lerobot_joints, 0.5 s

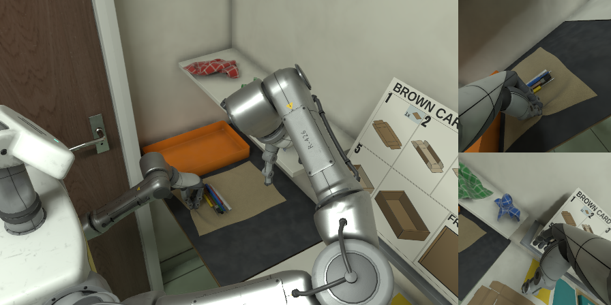R joints 99 54 -56 104 -102 97 -112, 561 -71 473, 0 0 -100, 100 4 0, 86, tips 10 0 134, 25 102 136, 6 103 135, -11 103 131. L joints -1 19 -4 123 13 -82 13, 518 337 22, 2 0 -100, -100 2 -2, 0, tips 17 -43 135, 25 -54 136, 6 -54 137, -11 -51 131. Torso joints 737. Base. Camera 96 -624 1108, 39 67 -64, 86 -51 -1
{"right_j1.pos": 99.4, "right_j2.pos": 53.9, "right_j3.pos": -56.1, "right_j4.pos": 104.1, "right_j5.pos": -101.6, "right_j6.pos": 97.0, "right_j7.pos": -112.3, "right_grip.pos": 83, "right_thumb_x.pos": 10.3, "right_thumb_y.pos": -0.2, "right_thumb_z.pos": 133.9, "right_index_x.pos": 24.8, "right_index_y.pos": 101.9, "right_index_z.pos": 135.7, "right_middle_x.pos": 6.5, "right_middle_y.pos": 103.1, "right_middle_z.pos": 135.3, "right_ring_x.pos": -11.3, "right_ring_y.pos": 103.2, "right_ring_z.pos": 131.3, "left_j1.pos": -0.9, "left_j2.pos": 19.1, "left_j3.pos": -4.4, "left_j4.pos": 123.3, "left_j5.pos": 13.0, "left_j6.pos": -81.6, "left_j7.pos": 12.6, "left_grip.pos": 0, "left_thumb_x.pos": 17.2, "left_thumb_y.pos": -43.2, "left_thumb_z.pos": 135.4, "left_index_x.pos": 25.5, "left_index_y.pos": -54.3, "left_index_z.pos": 135.7, "left_middle_x.pos": 6.4, "left_middle_y.pos": -54.5, "left_middle_z.pos": 136.8, "left_ring_x.pos": -11.0, "left_ring_y.pos": -51.4, "left_ring_z.pos": 131.3, "t1.pos": 736.5, "forward.pos": 0.0, "left.pos": 0.0, "turn_left.pos": 0.0}

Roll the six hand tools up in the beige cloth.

{"right_j1.pos": 96.3, "right_j2.pos": 47.2, "right_j3.pos": -59.3, "right_j4.pos": 108.6, "right_j5.pos": -107.2, "right_j6.pos": 93.4, "right_j7.pos": -106.1, "right_grip.pos": 48, "right_thumb_x.pos": 13.7, "right_thumb_y.pos": 18.4, "right_thumb_z.pos": 133.9, "right_index_x.pos": 24.7, "right_index_y.pos": 81.9, "right_index_z.pos": 135.6, "right_middle_x.pos": 6.4, "right_middle_y.pos": 81.3, "right_middle_z.pos": 135.3, "right_ring_x.pos": -11.3, "right_ring_y.pos": 81.6, "right_ring_z.pos": 131.3, "left_j1.pos": 0.0, "left_j2.pos": 19.6, "left_j3.pos": -4.0, "left_j4.pos": 124.8, "left_j5.pos": 13.6, "left_j6.pos": -83.9, "left_j7.pos": 13.2, "left_grip.pos": 0, "left_thumb_x.pos": 18.2, "left_thumb_y.pos": -56.1, "left_thumb_z.pos": 131.4, "left_index_x.pos": 24.0, "left_index_y.pos": -49.1, "left_index_z.pos": 133.4, "left_middle_x.pos": 6.0, "left_middle_y.pos": -48.5, "left_middle_z.pos": 133.9, "left_ring_x.pos": -11.0, "left_ring_y.pos": -51.3, "left_ring_z.pos": 131.3, "t1.pos": 736.6, "forward.pos": 0.0, "left.pos": -0.2, "turn_left.pos": 0.0}
